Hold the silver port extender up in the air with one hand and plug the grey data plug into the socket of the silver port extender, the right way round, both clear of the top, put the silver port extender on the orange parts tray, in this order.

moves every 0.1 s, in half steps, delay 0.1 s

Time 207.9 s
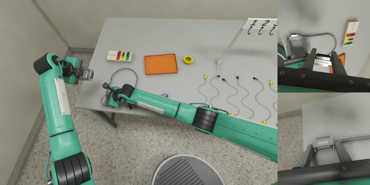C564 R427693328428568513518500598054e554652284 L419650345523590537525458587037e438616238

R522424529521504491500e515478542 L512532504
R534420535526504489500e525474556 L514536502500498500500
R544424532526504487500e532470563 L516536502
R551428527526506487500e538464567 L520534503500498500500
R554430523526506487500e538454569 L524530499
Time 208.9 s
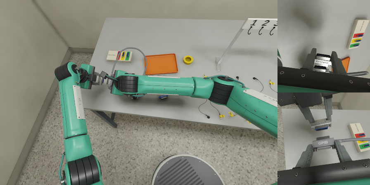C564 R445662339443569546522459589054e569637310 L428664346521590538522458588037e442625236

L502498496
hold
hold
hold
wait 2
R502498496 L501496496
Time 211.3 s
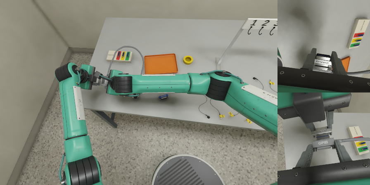C564 R441660339444568547522458588054e564630312 L428665345521590538522458588037e442626235

hold
R502498500
R500498500
R496498499 L504498497498500498500
R494498501502498502500 L508496497498502498500
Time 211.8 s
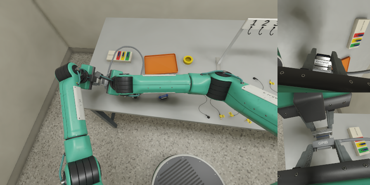C564 R440660339443568547522458588054e565631313 L428665345521590538522458588037e442626235

R492498503 L512496498500502498500
R490496503501498504500 L517496496501502496500
R486496502 L519496494499504494500
R481496504501498506500 L523496493
R479496505503498506500 L525496495499504494500
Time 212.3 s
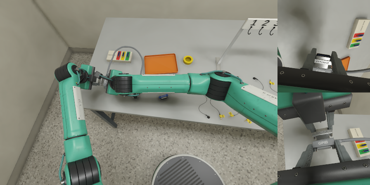C564 R439660340442567546521458588054e564631312 L428665345522590537522458588037e442626235

R479496505 L527498495
R479496505503498506500
R479496505 L529496494497506494500
R479496505 L531496494497506492500
R477496505
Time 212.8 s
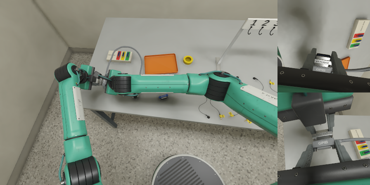C564 R438660340442567546521458588054e563630312 L428665345522590538521458588037e442626235

R477496507
hold
hold
R487496504 L527496495499506494500
R492496501501498504500 L519496496499504496500
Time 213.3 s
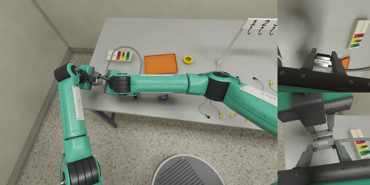C564 R438660340442567546521458588054e563630312 L427665345522590538521458588037e442626235

R496498499502498502500 L508498497498502498500
R500498498502500500500 L502498498500500500500
R502498496 L498498498
R505496495 L496498498
hold
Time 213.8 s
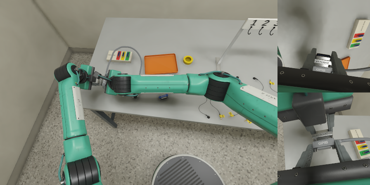C564 R438660340442567546522458588054e563630312 L427665345522590537521458588037e442625235

R505498495500500498500
hold
L496496499
R506496497
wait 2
R504498497 L498498498
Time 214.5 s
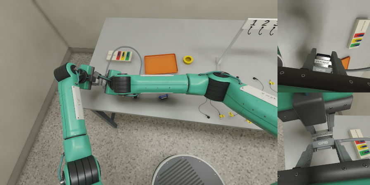C564 R438660340442567546522458588054e563630312 L427665345523590537521458588037e442625236

R502498496502500500500 L500498498500500500519
hold
hold
R502496498
L502494496
L498476488
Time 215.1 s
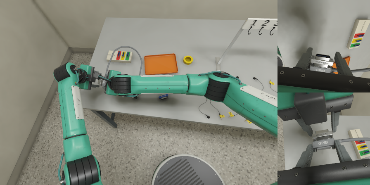C564 R438660340442566547522457588054e563631312 L427665345523590537521458588056e442625236

R504496501 L492458481
R517492512498502502500 L489446476
R537488527496506503500 L491446477e490490497
R561482542494512503500 L494460481
R578478550493514505500 L500476488
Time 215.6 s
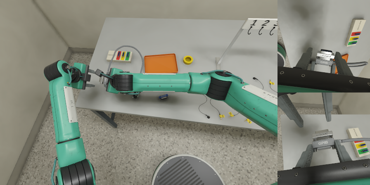C564 R441659343442567547524459588054e566631313 L425654341523590537521458588056e438624233

R588474552491516505500 L499484490
R589476548491516505500 L499486490
R589478548493516505500 L500488488
R591480546493516505500 L500490488
R591482544493516505500 L500492488
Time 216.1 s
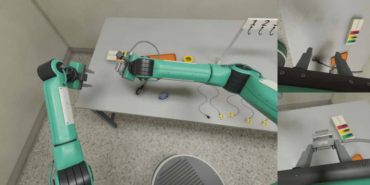C564 R464654356446568549539468586054e586631320 L424650338523590537521458588056e437624231

R591486544493516507500 L499494490
R591494544493516507500 L499496492
R591500544493516507500 L501498492
R591510544493516507500
R589518546495516507500
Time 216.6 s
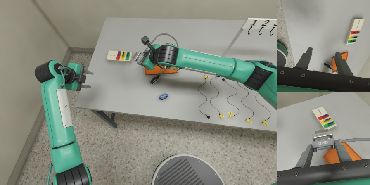C564 R489652368449568552553477582054e607632321 L423649336523590537521458588056e435625229

R583534543495516505500 L502496498
R575548542495516505500
R561564540495516507500
R548576534495516507500 L502498498502500502500
R535586527497516508500
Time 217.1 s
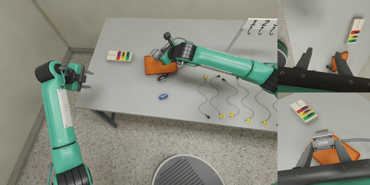C564 R508661380452568555565485575054e623635317 L424649336523590537521458588056e435625229

R524590521497518508500
R512586514497516506500
R507576509497512506500
R504562502499508504500
R502544500
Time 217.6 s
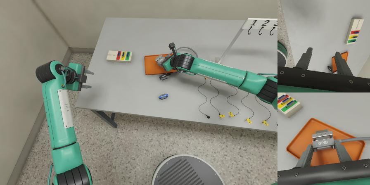C564 R515687387455567559577494564054e623645310 L424649336522590538522458588056e435625229

R500526498500502500500e486506498 L502496498
R500514498500502500500e492500503
R500504498e492500501
L501498496
hold
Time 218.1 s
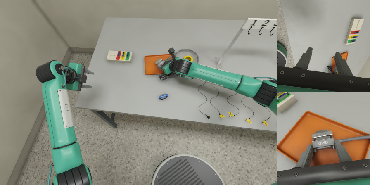C564 R515695387456567560578495562054e621647309 L424649337522590538522458588056e436625229

hold
hold
R500502498
hold
R500496498
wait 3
